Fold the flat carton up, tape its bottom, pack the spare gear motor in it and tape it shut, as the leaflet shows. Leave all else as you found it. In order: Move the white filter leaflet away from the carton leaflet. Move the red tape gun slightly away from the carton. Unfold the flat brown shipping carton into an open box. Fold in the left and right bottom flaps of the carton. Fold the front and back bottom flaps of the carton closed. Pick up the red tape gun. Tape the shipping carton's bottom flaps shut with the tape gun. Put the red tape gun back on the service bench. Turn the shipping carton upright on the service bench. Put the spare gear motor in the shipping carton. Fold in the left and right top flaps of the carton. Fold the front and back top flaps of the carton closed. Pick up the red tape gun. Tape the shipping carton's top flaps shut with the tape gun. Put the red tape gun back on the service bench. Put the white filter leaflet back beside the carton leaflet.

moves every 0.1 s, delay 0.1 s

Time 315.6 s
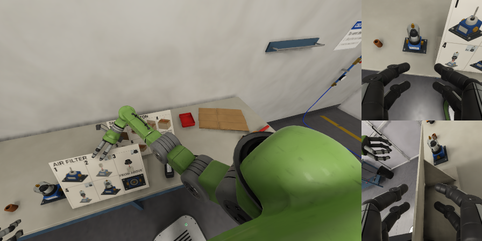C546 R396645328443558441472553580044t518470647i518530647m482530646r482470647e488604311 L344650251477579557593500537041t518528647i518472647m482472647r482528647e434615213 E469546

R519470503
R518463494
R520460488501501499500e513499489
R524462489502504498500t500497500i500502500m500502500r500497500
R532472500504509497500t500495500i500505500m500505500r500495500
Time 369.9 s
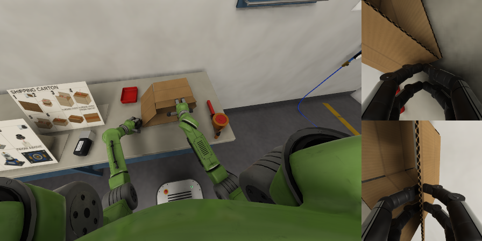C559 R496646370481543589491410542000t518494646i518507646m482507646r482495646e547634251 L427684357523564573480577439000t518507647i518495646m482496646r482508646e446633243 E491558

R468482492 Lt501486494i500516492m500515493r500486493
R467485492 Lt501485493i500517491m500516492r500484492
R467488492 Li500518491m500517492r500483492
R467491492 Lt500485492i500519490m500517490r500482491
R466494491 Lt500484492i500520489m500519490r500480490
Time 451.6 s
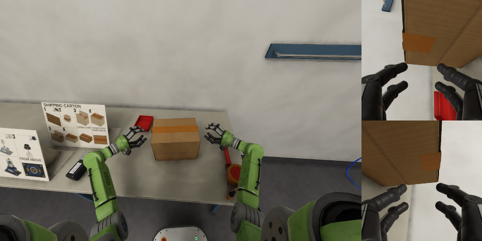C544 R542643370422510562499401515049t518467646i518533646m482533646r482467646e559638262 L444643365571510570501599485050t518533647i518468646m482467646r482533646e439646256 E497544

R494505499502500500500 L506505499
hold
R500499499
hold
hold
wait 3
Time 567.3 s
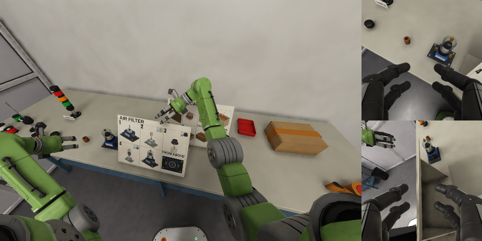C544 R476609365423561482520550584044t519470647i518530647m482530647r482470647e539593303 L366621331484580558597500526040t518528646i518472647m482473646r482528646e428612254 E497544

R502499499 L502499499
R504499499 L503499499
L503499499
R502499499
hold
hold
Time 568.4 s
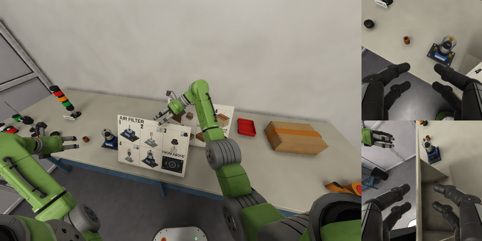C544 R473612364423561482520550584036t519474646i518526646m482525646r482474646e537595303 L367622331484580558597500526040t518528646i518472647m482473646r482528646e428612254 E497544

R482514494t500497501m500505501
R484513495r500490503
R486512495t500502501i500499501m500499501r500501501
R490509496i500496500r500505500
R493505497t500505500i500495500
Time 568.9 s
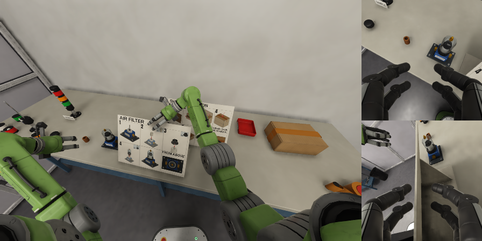C544 R464620362423561482520550584030t519477647i518523646m482523646r482477647e533599301 L367622331484580558597500526040t518528646i518472647m482473646r482528646e428612254 E497544

R498502498t500506500i500495500m500495500r500505500
Rt500506500i500496500m500495500r500505500
Rt500505500i500495500m500495500r500505500
R501499499i500495500m500495500r500505500
Rt500500499i500495500m500495500r500505500
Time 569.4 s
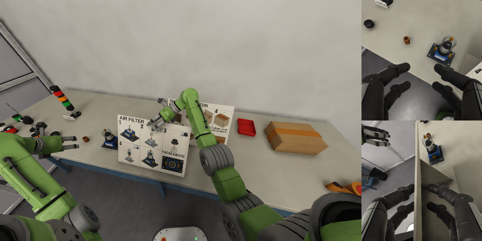C544 R463621362423561482520550584016t519484647i518516646m482516647r482484647e532600301 L367622331484580558597500526040t518528646i518472647m482473646r482528646e428612254 E497544

Ri500495500m500495500r500500499
Ri500495500m500495500r500499500
Ri500495500m500495500
Ri500495500m500495500
Rt500499500i500495500m500495500
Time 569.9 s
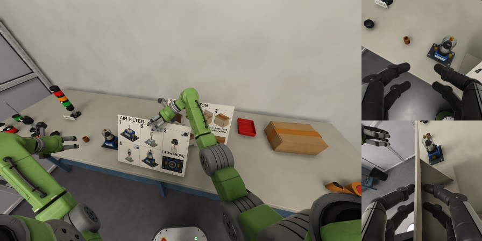C544 R463621362423561482520550584010t519483646i518509647m482508647r482484647e532600301 L367622331484580558597500526040t518528646i518472647m482473646r482528646e428612254 E497544

Rt500501500i500499499m500498499r500503499
Rt500514495i500482490m500481490r500521491
Rt500526487i500467477m500467476r500538478
Rt500531481i500461468m500460466r500544468
Ri500463469
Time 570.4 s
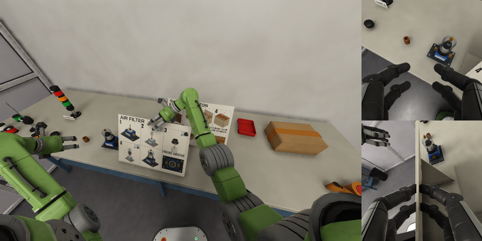C544 R463621362423561482520550584000t519489645i518501643m482501644r482489645e532600301 L367622331484580558597500526040t518528646i518472647m482473646r482528646e428612254 E497544

Rt500528482
Rm500462467
Rt500527483
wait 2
R502496499
R502492499
R503485498
R505481496
R512478491
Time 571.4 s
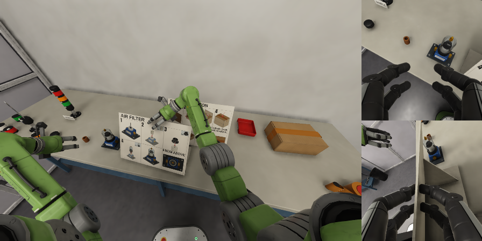C544 R463617361423561482521550584000t519489644i518501643m482501644r482490645e533599301 L367622331484580558597500526040t518528646i518472647m482473646r482528646e428612254 E497544

R520478487
R526478483
R527480482 L502498499
R522485486
R515490490
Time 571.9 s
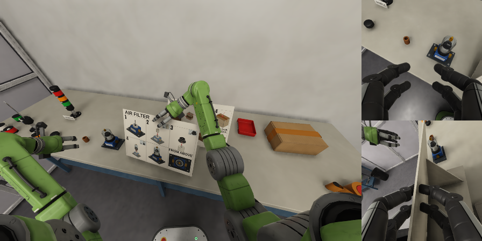C544 R473607355423561483521549584000t519489644i518501643m482501644r482489645e537597296 L367621331485580558597500526040t518528646i518472647m482473646r482528646e428612254 E497544

R508495495
hold
hold
hold
R502498498
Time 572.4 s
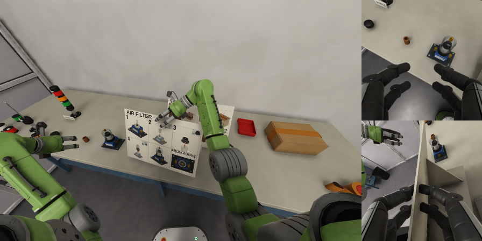C544 R476606354423561482521550584000t519489644i518501643m482501644r482489645e539596294 L367622331485580558597500526040t518528646i518472647m482473646r482528646e428612254 E497544

hold
B500498500
B498494500
B496487500
B494479500
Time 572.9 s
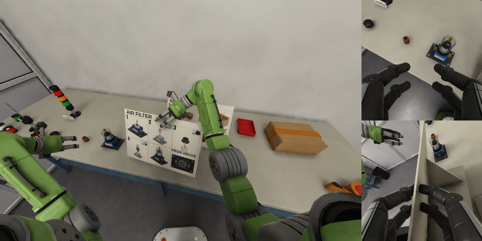C544 R476606353423562482521550584000t519489644i518501643m482501644r482489645e540595294 L367622331485580558597500526040t518528646i518472647m482473646r482528646e429612254 E497544

B493471500
B491464500
B489457501
B487451501
B485446500
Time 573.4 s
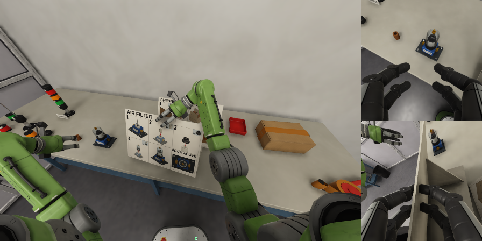C544 R477606353423561482521550584000t519489644i518501643m482501644r482489645e537595294 L367621331485580558597500526040t518528646i518472647m482473646r482528646e427612255 E497544

B484442500
B483438500
B483434501
B482430500
R502499499 B481428500
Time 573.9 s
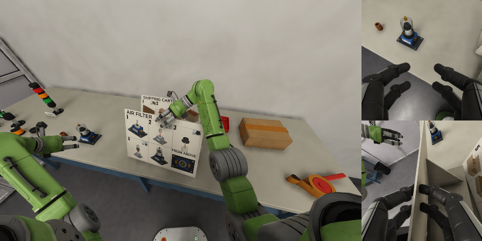C544 R476606354423561482521550584000t519489644i518501643m482501644r482489645e536595295 L367621331485580558597500526040t518528646i518472647m482473646r482528646e425612255 E497544

B480427500
B480426501
B481426501
B481427500
B481430500
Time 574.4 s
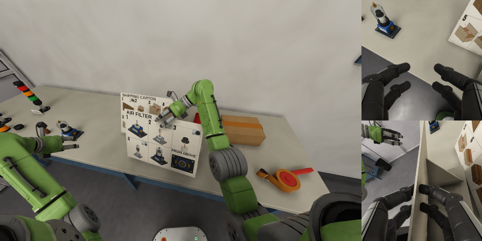C544 R476606354423561482520550584000t519489644i518501643m482501644r482489645e535596295 L367621332484580558597500526040t518528646i518472647m482473646r482528646e424612255 E497544

B482433500
B483436501
B484440501
B485444500
B487449500
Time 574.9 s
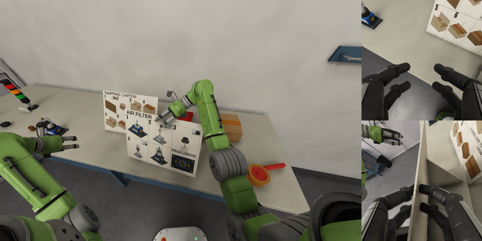C544 R476606354423561482520550584000t519489644i518501643m482501644r482489645e538596294 L366621332484580558597500526040t518528646i518472647m482473646r482528646e427612255 E497544

B488455500
B490461500
B491468500
B493475500
B495483500
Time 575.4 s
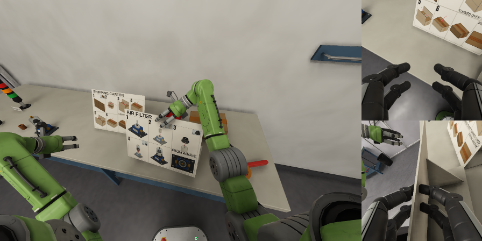C544 R476606354423561482520550584000t519489644i518501643m482501644r482489645e537596294 L366621332484580558597500526040t518528646i518472647m482473646r482528646e426612255 E497544

B498491500
Ri500464471m500462469
hold
hold
hold
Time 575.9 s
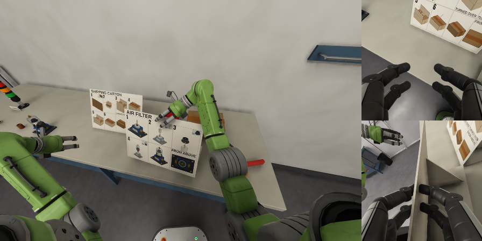C544 R476606354423561482521550584000t519489644i518501643m482501644r482489645e539595294 L367622332484580558597500526040t518528646i518472647m482473646r482528646e428612254 E497544

hold
hold
hold
hold
hold
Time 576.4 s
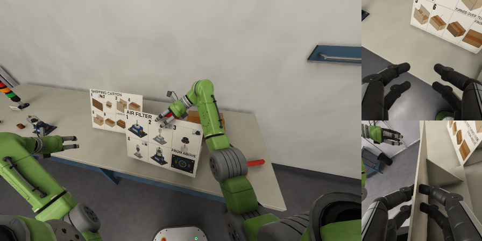C544 R476606354423561482520550584000t519489644i518501643m482501644r482489645e539596294 L367621331484580558597500526040t518528646i518472647m482473646r482528646e428612255 E497544

hold
hold
hold
hold
hold
hold
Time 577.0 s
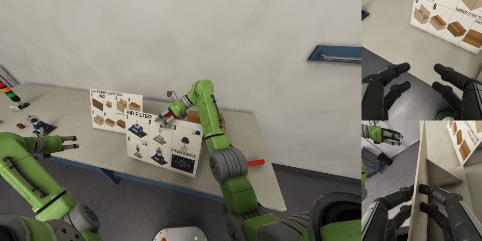C544 R476606353423561482520550584000t519489644i518501643m482501644r482489645e539596294 L367621331484580558597500526040t518528646i518472647m482473646r482528646e428612254 E497544

R504501502
R508503507499500501500
R513506513499500502500
R518509519499501502500
R521511523498501502500
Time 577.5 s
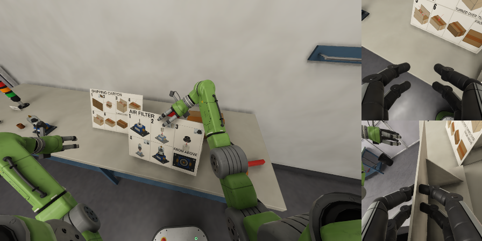C544 R479608358422560482520551584000t519489644i518501643m482501644r482489645e540595296 L367621332484580558597500526040t518528646i518472647m482473646r482528646e428612255 E497544

R521512524498501503500
R519512521499501503500
R517512518499501502500
R512511512
R507511506500501501500
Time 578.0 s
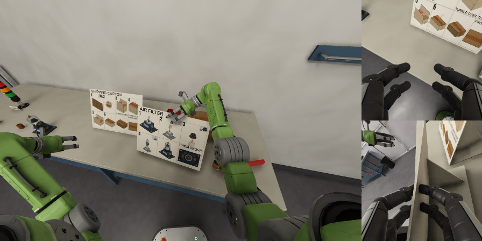C544 R488615369420556481518554582000t519489644i518501643m482501644r482489645e544594304 L367621331484580558597500526040t518528646i518472647m482473646r482528646e428612254 E497544

R503512501
R502511499
R501508499
R501505499
hold
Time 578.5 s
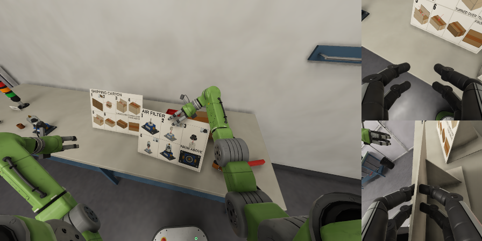C544 R489620370419556481519554582000t519489644i518501643m482501644r482489645e545596306 L367621331484580558597500526040t518528646i518472647m482473646r482528646e428612254 E497544

hold
hold
Rt500515493i500479488m500479487r500524487
R501500498t500499500i500499500m500499500r500501500
Ri500501500m500501500r500499500
Rt500499500m500501500
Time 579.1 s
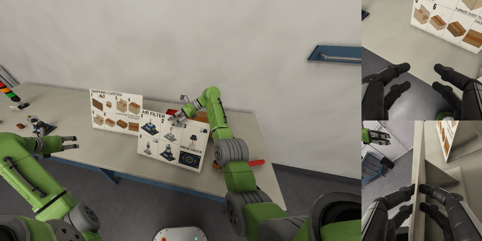C544 R489621370419556481519555582000t519487645i518502644m482502644r482487646e545596306 L367621331484580558597500526040t518528646i518472647m482473646r482528646e428612254 E497544

Rt500499499i500501499m500501499r500500499
Rt500498499i500502499m500502499r500499499
Rt500490501i500515501m500515501r500491500
Rt500484502i500524502m500525502r500483501
Rt500485502i500523503m500523502
Rt500492501r500491501
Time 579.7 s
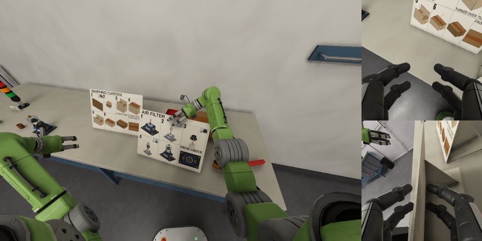C544 R489621370419556481519554582030t519474646i518520645m482520646r482475646e545597305 L367621331484580558597500526040t518528646i518472647m482473646r482528646e428612254 E497544

Rt500498500
hold
hold
hold
Rm500501501
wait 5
R503498499
R506496500
R512492501
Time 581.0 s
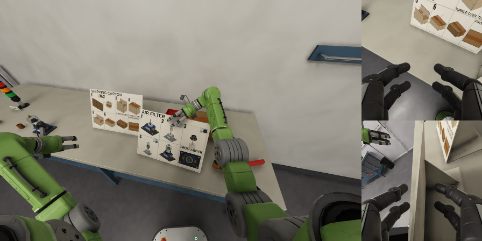C544 R489621370419556481519554582044t519470646i518530646m482531647r482470647e546596306 L367621331484580558597500526040t518528646i518472647m482473646r482528646e428612254 E497544

R519487502
R523483503
R524480503e510486506
R521476498e509490503
R516469490e507491499
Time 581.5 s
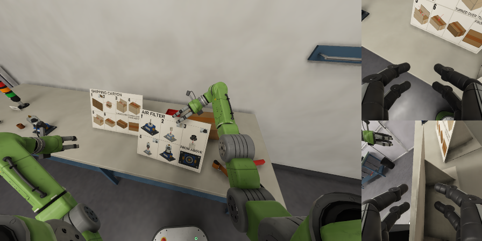C544 R498614372419556482519554582044t519470646i518530646m482531647r482470647e549591307 L367621331484580558597500526040t518528646i518472647m482473646r482528646e428612254 E497544

R512463482500500499500
R511461476501502498500
R517468475503505496500t500494500i500506500m500505500r500494500e506494477
R529480477505509494500t500489500i500512500m500511500r500489500e510505473 Le499501502
R541491480507513491500t500484500i500516500m500516500r500484500
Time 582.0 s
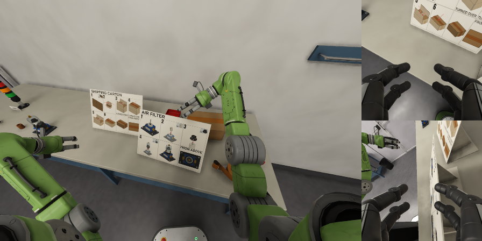C544 R506597364420559487524551582047t519468646i518531647m482531647r482469647e553587300 L367621331484580558597500526040t518528646i518472647m482473646r482528646e428612254 E497544

R549498482509516489500i500513500r500487500
R553502482510518488500m500508499
R553504482510518488500
R552504482510518488500
R552505483510518488500
